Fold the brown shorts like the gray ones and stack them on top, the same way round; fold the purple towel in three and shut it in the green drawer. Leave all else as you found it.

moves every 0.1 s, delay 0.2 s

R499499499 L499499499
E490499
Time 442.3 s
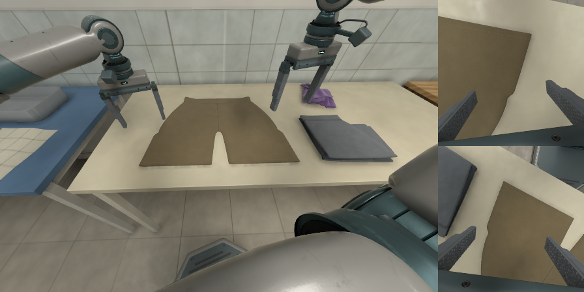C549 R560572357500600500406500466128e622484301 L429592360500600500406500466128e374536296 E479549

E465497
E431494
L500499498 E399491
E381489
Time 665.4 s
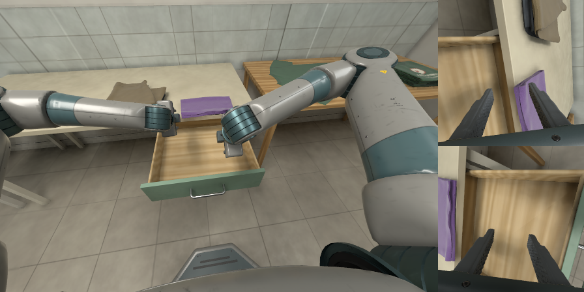C548 R508610357492580559510559420066e594540342 L449610392489561579492421560066e379545315 E492548

R514498568515500502500 L508509520504500500500
R511498565514500502500 L507509519504500500500
R508498562513500502500 L507509519504500500500
R505500557512500502500e507512498 L507509517504500500500
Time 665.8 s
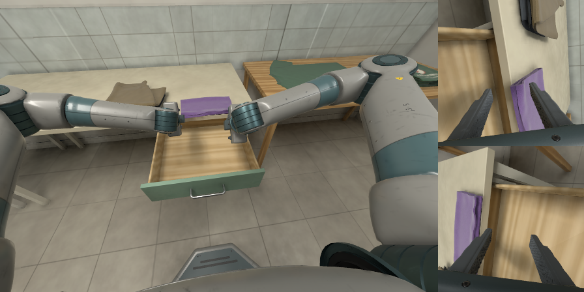C548 R513610379491570571509571430070e602544339 L451614398489558581493418557069e383549318 E492548

R503504553511500501500 L507508517
R501507550509500501503 L506508516503501501503
R500512547508500501500 L506507516503501501500
R499516544507500501500 L505507514503500501500
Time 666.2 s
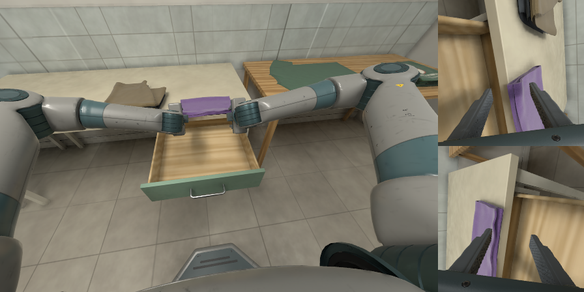C548 R516610398490561579508580440070e603547338 L454617404489555583493416554071e386553320 E492548

R498519540507500502500 L505506514503500500500
R497520537506499501500e489519505 L505506512503500500500
R496519533505499501500 L504505511e508508504
R496516529505499501500 L504504509502500500500e508505504
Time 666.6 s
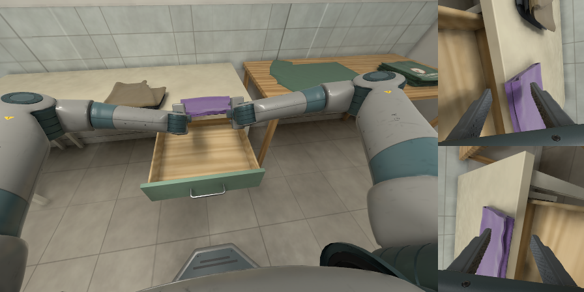C548 R516616412490554583507584446073e601553339 L455619409489552585493415552072e389556321 E492548

R497510519 L502502507
hold
hold
R499499500
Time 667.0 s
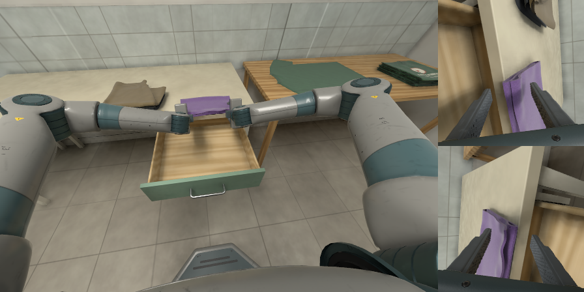C548 R515621421489550586507586450073e599556340 L456621412489550586493414550072e391557322 E492548

hold
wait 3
R498499499 L499498499
hold
hold
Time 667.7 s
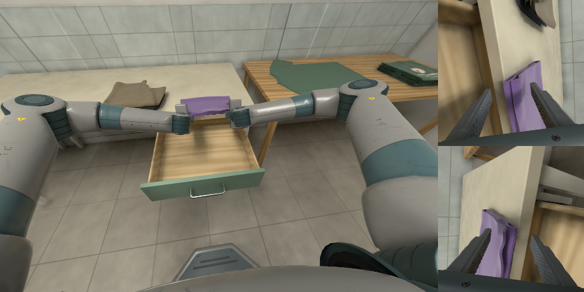C548 R515621422489550586507587450073e599557341 L456621413489550586493414550072e391557322 E492548

hold
hold
R500502499500500500503 L499502499501500500503
R499505499500500500506 L499506499501500500507
R499509498 L499511499
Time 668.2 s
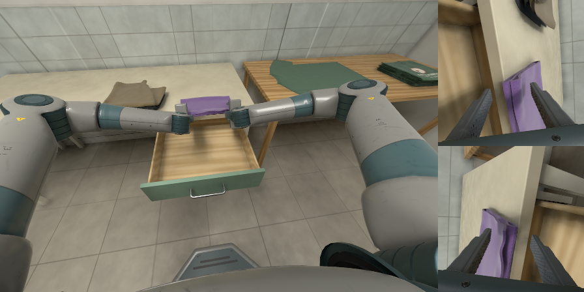C548 R514621422489550586507587450073e598557341 L456621413489550586493414550072e391557322 E492548

R499511498500500500503 L500512500500500500503
R500511498 L500513499
R500510499 L500511499
R500506499 L500507499
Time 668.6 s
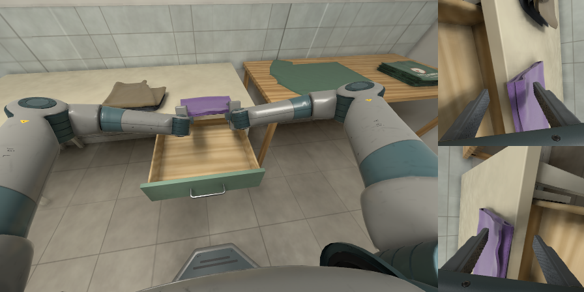C548 R514624421489550586507586450082e598559341 L456624413489550586493413549082e392560322 E492548

hold
hold
hold
R500501499 L500500499
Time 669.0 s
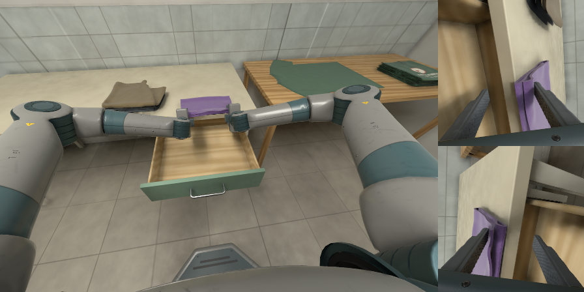C548 R514626421489550586507587450082e598561341 L456627413489550586493413549082e392561322 E492548

R500502500 L500502499
R500503500 L500503499
R500503500
R500502499 L500502499
R500501498
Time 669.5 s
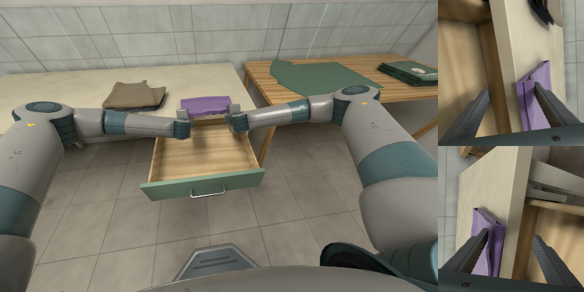C548 R514627422489550586507587450082e597561341 L456627413489550586493413549082e392562322 E492548

R500500497 L500500497
R500500495 L500500496
R501499493 L500499494
R501499492 L501499493
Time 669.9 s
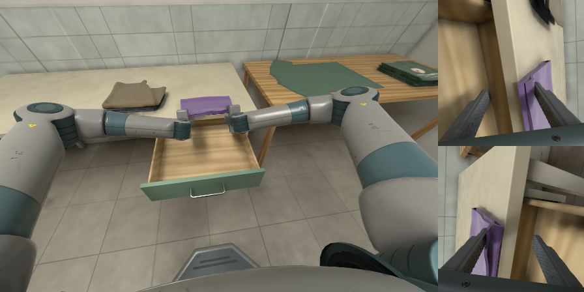C548 R514628421489550586507587450082e597562341 L456628413489550586493413549082e392562322 E492548

R501499491 L501499492
R501499491 L501499492
R501499491 L501500493
R501499492 L500499493
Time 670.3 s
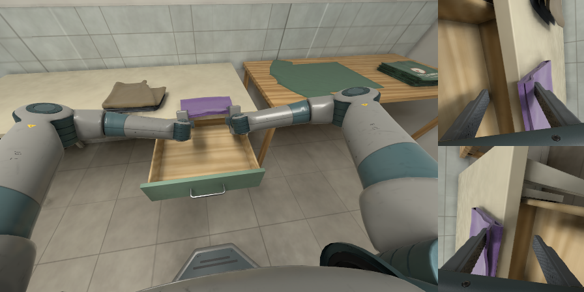C548 R515628419489550586507587450082e598562340 L456628411489550586493413549082e391562322 E492548

R500500493 L501499493
R500500493 L501499493
R501499493 L501499494
R501499493 L501500495
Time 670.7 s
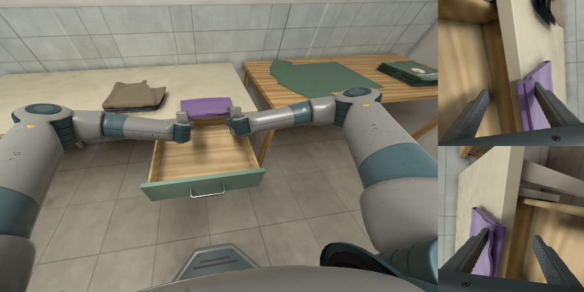C548 R515628417489550586507587450082e599562340 L457628409489550586493413549082e391562322 E492548

R501499494 L500499495e502499501
R500499495 L500500495e502499501
R500499495 L500499495
R500499495 L500500495
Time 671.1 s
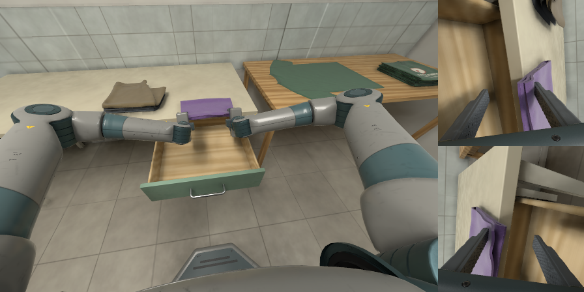C548 R515628415489550586507587450082e600563340 L457628407489550586493413549082e391562322 E492548

hold
hold
hold
L500499499
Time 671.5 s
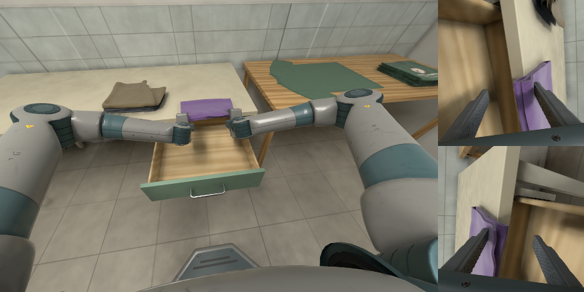C548 R515628414489550586507587450082e600563340 L457628406489550586493413549082e391562322 E492548

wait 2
R500497500500500500490 L500497500500500500490
R500494500500500500476 L500494500500500500476
R500491501 L500491501
R501492501499500500482 L500489502500500500460
R500489504 L500487504500501500460
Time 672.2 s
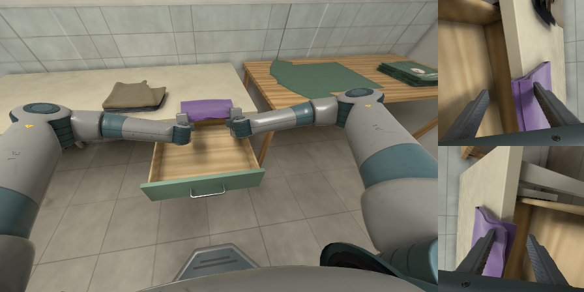C548 R515626414489550586506587451058e600562340 L457627407489550586494413549082e391561322 E492548

R500488505500500500482 L500487504500501500465
R499488506 L499488505
R499488506500500500490e496492502 L499489506499500500490
R499489505500500500490e496492502 L498489506500500500490
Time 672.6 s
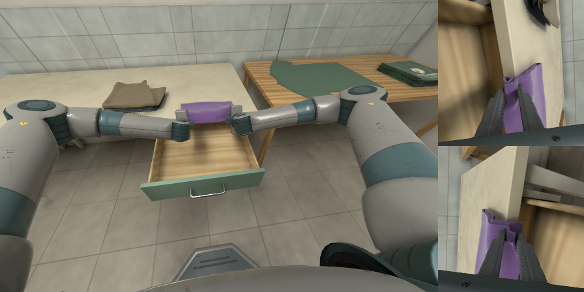C548 R515623416489550586506587451015e601560340 L457623408489550586494413549016e390559322 E492548

R499490504500500500493e496492502 L499491505500500500492
R499494503500500500493 L499494503500500500492
R500496501500500500495 L500496502500500500492
L500498500500500500493
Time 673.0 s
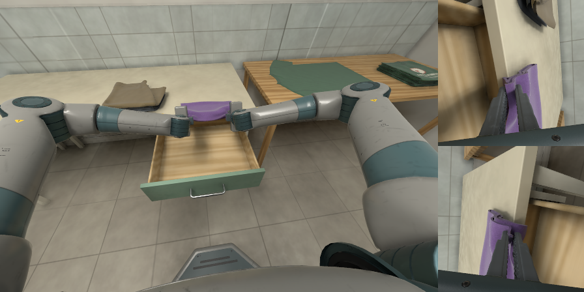C548 R515620417489550586506587451008e600557340 L457620409489550586494413550014e390557322 E492548

R500499500 L500498500500500500493
L500499499500500500493
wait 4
R500500498 L500499498501500500500
R501499495501500500500 L500498496
R501499492 L500498494502499500500
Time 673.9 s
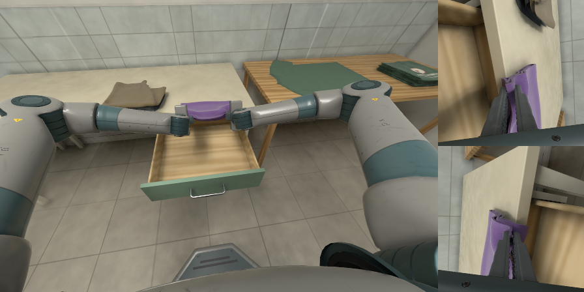C548 R515620417489550586506587450006e600557340 L457620410489550586494414550013e390557322 E492548

R501499490502500500500 L501498492502499500500
R501499488 L501499491503499500500
R501499488502500500500 L501499491
R501499489 L501499492502500500500e500501500
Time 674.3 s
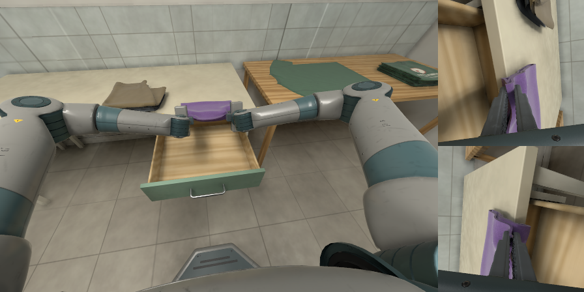C548 R515620415489549587506587452006e601558339 L457620408489549586494413549013e390558322 E492548

R500499490 L501499493502500500500
R501499493501500500500 L500499495
hold
hold
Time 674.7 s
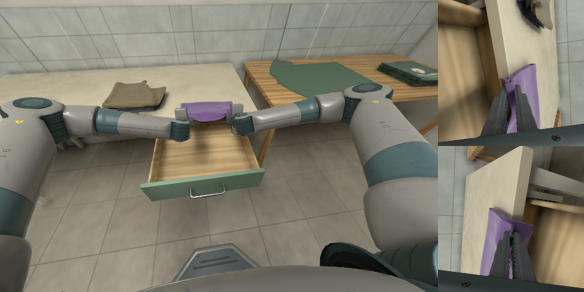C548 R516620412489548587506588453006e602559339 L457620406488547588494412546013e390558322 E492548

hold
R499498499502500500518 L500499498501500500510
R499497498504500501532 L500498498503500500524
R499498497505500501500 L501499496504500501500
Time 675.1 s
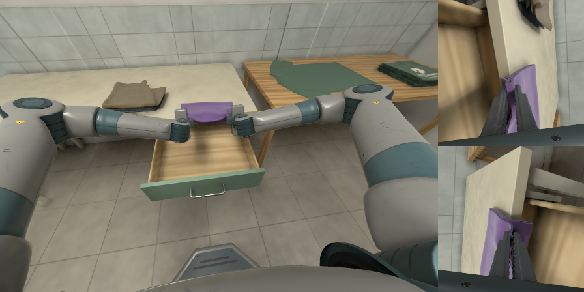C548 R516620411489547587506588453007e602559339 L457620405488546588494411546013e390558322 E492548

R499499496506500501511 L501500495506500501511
R500501495507500501500 L501502493507500501500
R500504493508500501512 L500504491508500501512
R501506492509500501500 L500505489509500501500
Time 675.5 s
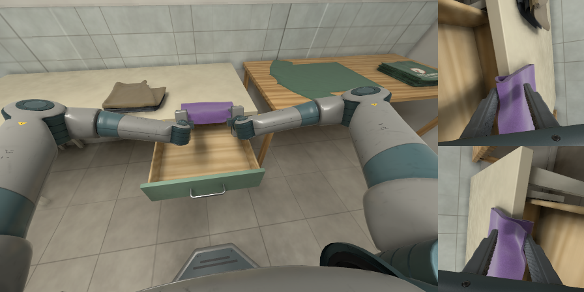C548 R516620411488541590505591459049e603562339 L458620404488541590494409541048e390561322 E492548

R501507491510500501511e497518499 L501506488509500501511
R501507492510500502500 L501506490510499501500
R500506494511500502506 L501506492510499502506
R500506498510500502500 L500506496511500502500e508518501
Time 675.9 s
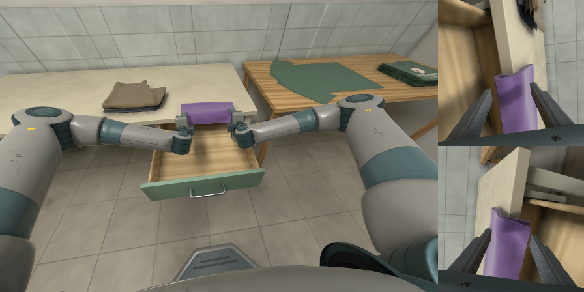C548 R516622409488533594504594467072e602568338 L458622401488534593495406533071e390566321 E492548

R499504501510500501505 L500504500511500502506
R499503503510500501500 L499504503510500501500
R499502504510500501500 L499502504509500501500
R499502506508500501500 L499501507507500501500
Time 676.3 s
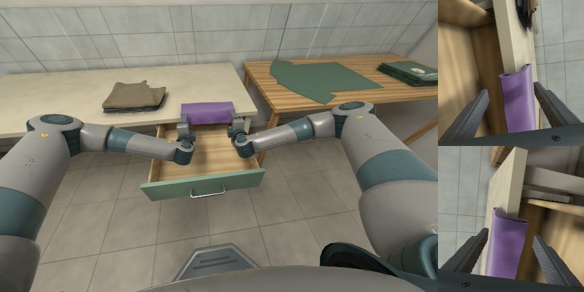C548 R516624408487523597503597478083e601574337 L458624400487522597497403522083e392572321 E492548

R499500509 L499500509505500501500
R498499513503500501500 L498499513
R497499517 L497499516
R497499519 L497499518e503498502
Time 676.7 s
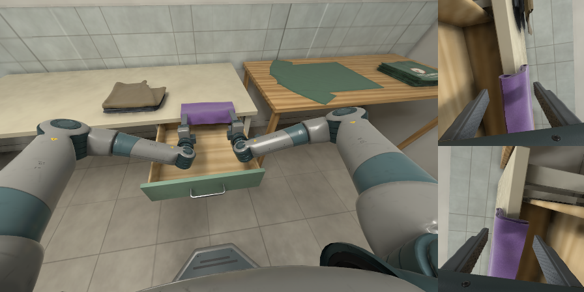C548 R516625411487515598502599486083e600577337 L458625403487515598498401515083e394574321 E492548

R497499518 L497499518e505497503
R498498512 L498499513
R499498506
hold
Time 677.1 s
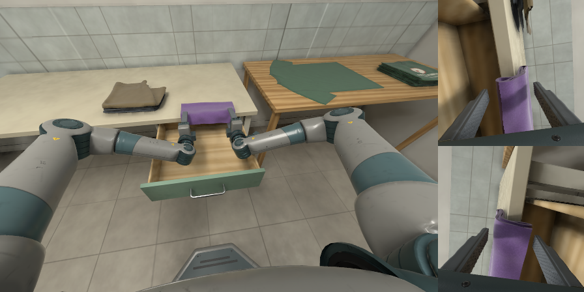C548 R515625417487513598501599487083e598577338 L457625409487514598498401514083e395573322 E492548

hold
hold
R500497500500500499495 L499498499501500500495
R500496500500500499487 L499496500501500500486
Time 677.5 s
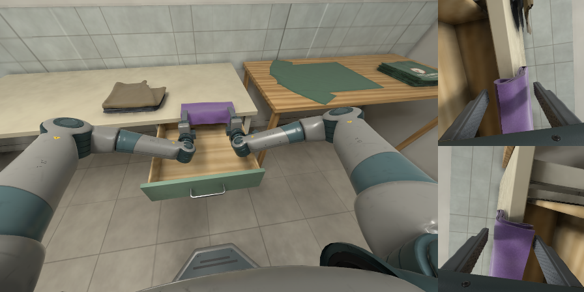C548 R515625418487514598501599487083e598577338 L457625410487514598498401514083e395573322 E492548

R500495500 L499495500
R500495499500500500494 L500494500501501500494
R500494498e498495502 L500494498
R500494497500500500493 L500494496500501500493
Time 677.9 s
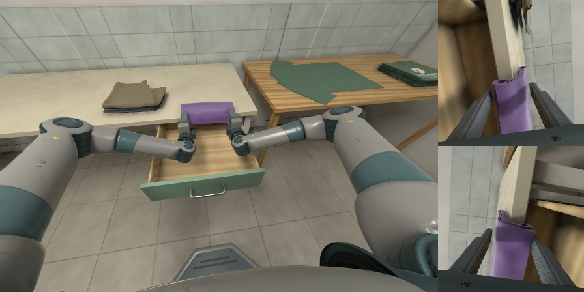C548 R515624418487514598502599486064e598576338 L457624410487514598498401513063e395573322 E492548

R500494495 L500494494
R500494493500500499492 L501494493500500500492
R501494492 L501494492
R501494493500500500493 L501495493500500500493
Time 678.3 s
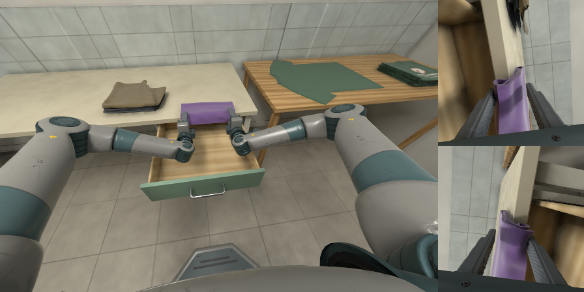C548 R515622417487514598502599486049e598574338 L457622409488514598498401513048e393572322 E492548

R500495493 L501495494
R500495494500500500494 L501495494500500500495
R500495495 L501495495
R500496496 L500496495
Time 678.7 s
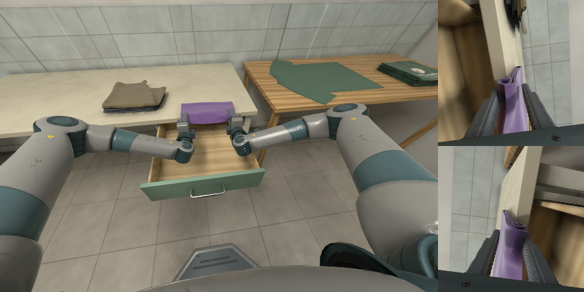C548 R515621415487514598502599486036e599574338 L457621407488514598498401514036e393571322 E492548

R500497497
L500498498
L500498499
hold
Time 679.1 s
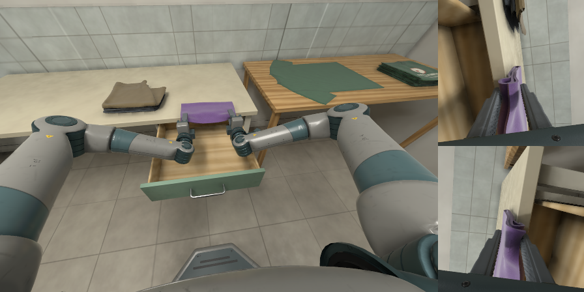C548 R515620414487514598502599486036e600573338 L457620406488514598498401514036e392571321 E492548

hold
R500498498 L500498498
R500498496500500500497 L500498497500500500497
R500498495500500501497 L500498496
R500498494 L501498496500499500497
R501498494 L501498495e503498502
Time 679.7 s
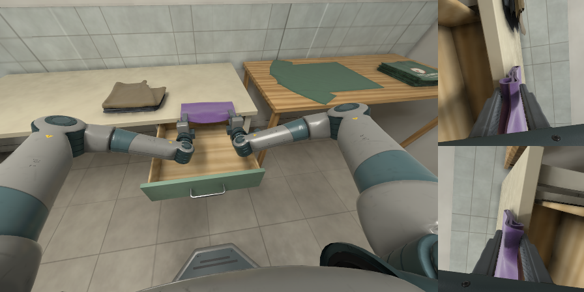C548 R515620413487514598502599486033e600573338 L457620406488514598498401514033e392571321 E492548

R501497494500500500497 L501498494500499500497
R501497494 L501497494
R501497494500500500497 L501497494500500500497
R501498494 L501498494
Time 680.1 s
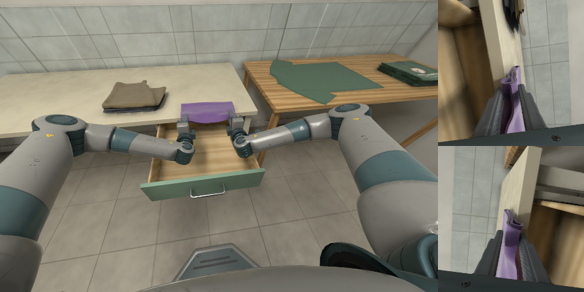C548 R515619412487514598502599486027e601573338 L457619404487514598498401514025e393570322 E492548

R501498494 L500498494
R500498494 L500498494
R500498495 L500498495
hold
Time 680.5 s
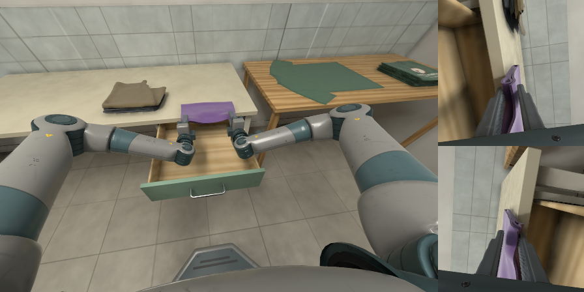C548 R516619410487514598502599486027e601574337 L458619403487514598498401514025e393570322 E492548

R500499498501500500497
R500499498501500500497
hold
hold
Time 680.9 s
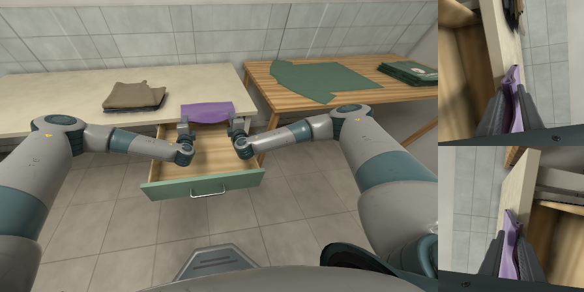C548 R516619409487514598502599486024e601574337 L458619402487514598498401514025e393570322 E492548

hold
hold
hold
R500498499500500500496 L500499499501500500494
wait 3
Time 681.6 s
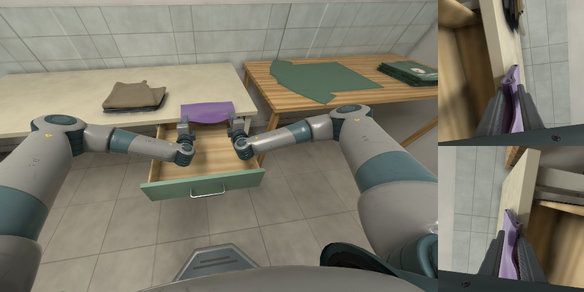C548 R516619409487514598502599486020e602574337 L458619402487514598498401514020e393571322 E492548

R499499500500500500493 L500499498500500500490
L500499499500500500490
R499499499500500500493 L500499499500500500492
R500499499
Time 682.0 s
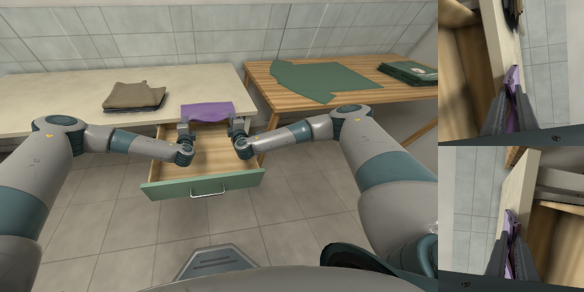C548 R516619409487514598502599486013e601574337 L458619402487513598498401513016e393571322 E492548

L500499499500500500493
L500499499500500500493
L500499499500500500493
hold
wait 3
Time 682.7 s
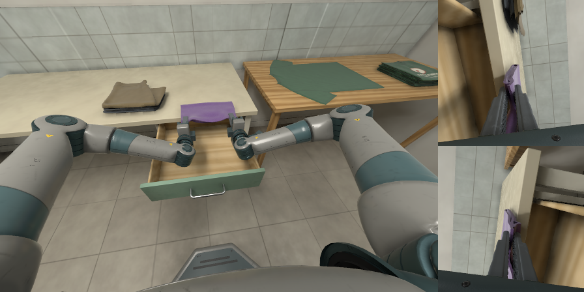C548 R516619410487514598502599486008e602574337 L458619402487514598498401514014e393571322 E492548

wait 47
R500497498499500500500 L499497498499500500500
R500495497498500499500 L499495497498501500500
R500493496497500499500e501489502 L499493496497501499500
R500492496496500499500 L499492496497500499500
R500491496496501499500 L499491496496500499500
R500490497495501499500 L499490497496500499500
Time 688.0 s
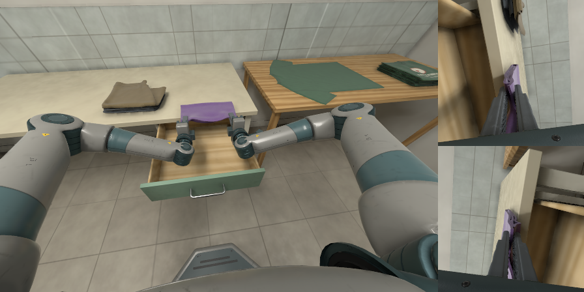C548 R516617409487517598502599483008e602571338 L458618402488517598498401516014e391569321 E492548

R500490497495500499500 L499489498495500499500
R501490498494500499500 L500489498495500499500
R501489498494500499500 L500489498494500499500
R500489499494500499500 L500490498494500499500
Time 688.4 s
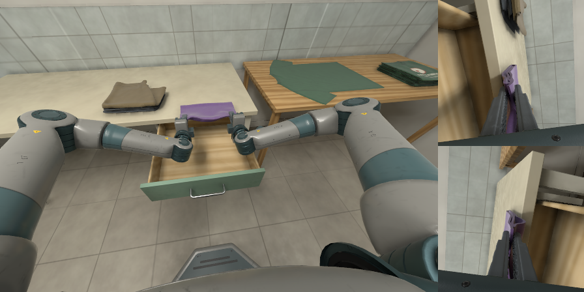C548 R516615408488522597503597478008e603567338 L457615401488522597497402521014e390565321 E492548

R500490499494500499500 L499490499494500499500e497484500
R500489500494500500500 L499490499494500498500
R500490499494500499500 L499490499494500499495
R500490499494500499500 L500490499494500499495
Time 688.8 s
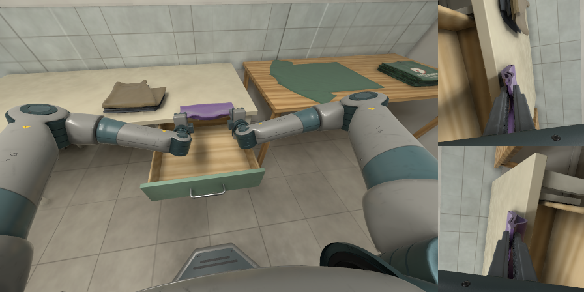C548 R516611408488530595504596471008e604563338 L457611401488529595496404529008e389560321 E492548

R499491499494500499500 L499491500494500499500
R499492500494500499500 L499492500494500499500
R499492500495500499500 L499493500494500499500
R500493500495500500500 L500493500495500499500
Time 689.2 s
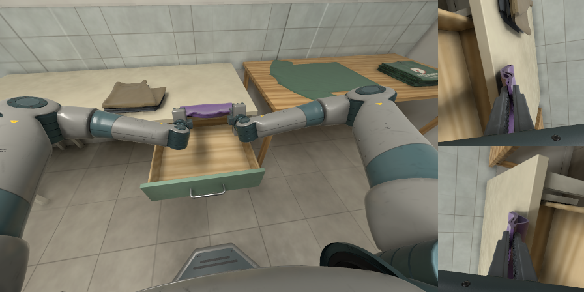C548 R516609408488535593505594465008e604559338 L457609401488535593495406534008e388556321 E492548

R500494500495500500500 L500494499496500499500
R500495500496500500500 L500494499496500499500
hold
hold
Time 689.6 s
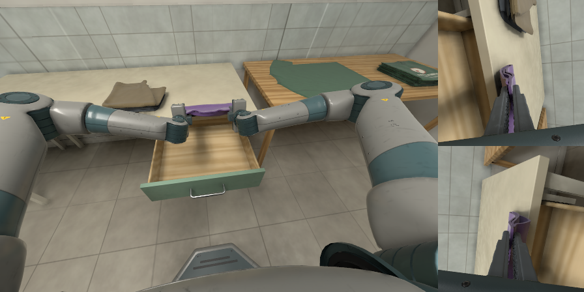C548 R516607409488540591505592460008e605556338 L457607401489539591495408539008e387553320 E492548

R500498499
hold
hold
R500497499499500499500 L500497499499500500500
R500495499497500499500e498491502 L500495499498500500500
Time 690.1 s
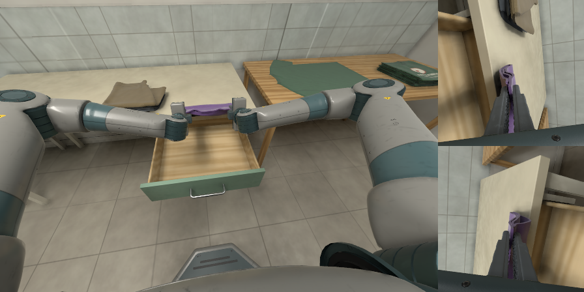C548 R516607409488541591505591460008e605555338 L457607401489541591495409540008e387553320 E492548

R500492499496500499500e498488501 L500493499496500500500e501496500
R499491498496500499500e498487501 L500492498496499499500e500488500
R500490498496500499500 L500491498495499499500e500487500
R500491497495500499500 L500490498495500499500
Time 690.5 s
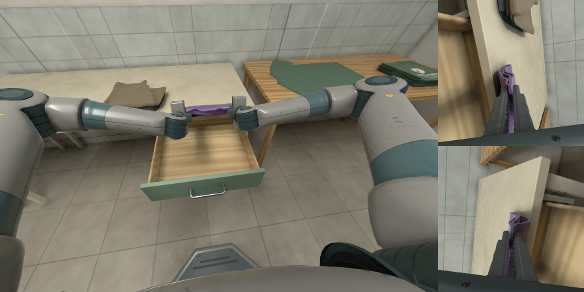C548 R516606409489544589506590457008e605552338 L457606401489543589494410543008e387551320 E492548

R500490497495500500500 L500489497494500499500
R500490497494500500500 L500490497494500499500
R500490497494500499500 L500490496494500499500
R500489497494500499500 L500490496494500499500
